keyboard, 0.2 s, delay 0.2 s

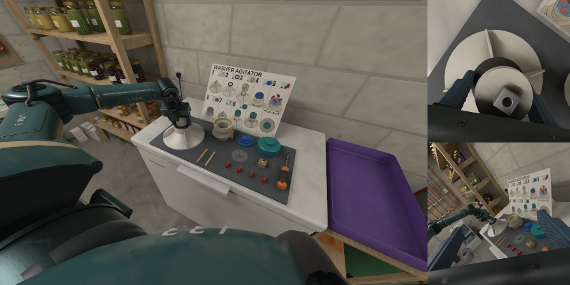R 373 133 140, -52 7 85, 81 35 47, 110. L -151 410 563, 4 92 38, 99 0 -11, 71. Camera 1356, 0 70 72, 100 0 0

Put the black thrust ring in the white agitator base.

L> z15
